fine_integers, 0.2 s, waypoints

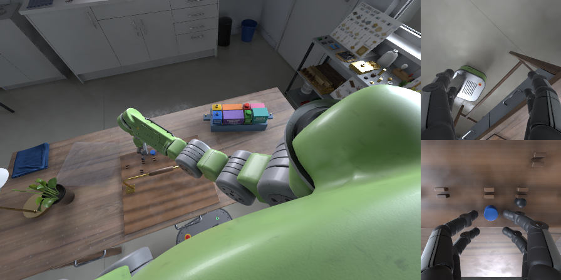R 571 44 29, 3 -1 -100, 18 98 0, 43, tips 18 -30 147, 18 30 147, -18 30 147, -18 -30 147. L 63 598 124, 0 0 -100, 89 45 0, 126, tips 18 74 147, 18 -74 147, -18 -74 147, -18 74 147. Base. Head -30 60. Camera 90 -31 777, 43 -25 -87, -50 -87 0
57122,4369,2936,2792,30990,-51,4330,1849,-2971,14686,1842,2959,14665,-1842,2976,14682,-1842,-2991,14668,6334,59795,12392,16474,26745,-3,12610,1842,7400,14657,1842,-7407,14654,-1842,-7407,14654,-1842,7408,14654,0,0,0,-5230,10468

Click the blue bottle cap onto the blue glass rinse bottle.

57073,4349,2912,2916,30887,-98,2487,1849,-1847,14686,1842,1939,14665,-1842,1908,14682,-1842,-1922,14668,6336,59715,12434,16474,26745,-4,12610,1842,7400,14657,1842,-7408,14653,-1842,-7408,14653,-1842,7408,14653,-19,-23,-1,-5227,10463
